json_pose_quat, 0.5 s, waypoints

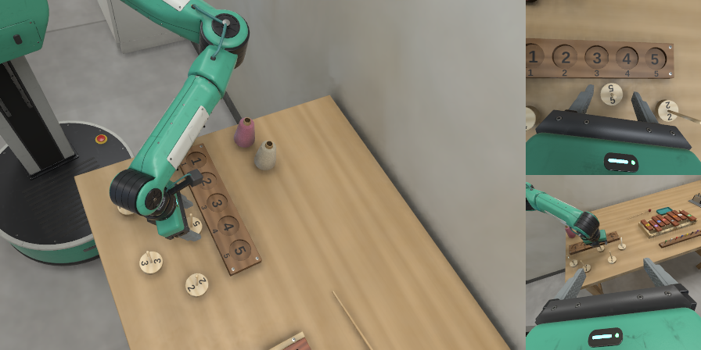R 606 -153 286, 35 79 -51, 92 -39 3, 110. L 653 181 53, 16 43 -89, 94 -35 0, 72. Camera 959 -1 892, -31 40 -86, 61 78 14
{"right": {"position": [0.606, -0.153, 0.286], "rotation": [0.264, -0.721, -0.483, -0.421], "gripper": 0.110}, "left": {"position": [0.653, 0.181, 0.053], "rotation": [0.134, -0.800, -0.552, -0.191], "gripper": 0.072}}

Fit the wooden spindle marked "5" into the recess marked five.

{"right": {"rotation": [0.264, -0.721, -0.484, -0.421]}, "left": {"position": [0.654, 0.182, 0.025], "rotation": [0.133, -0.802, -0.551, -0.191]}}
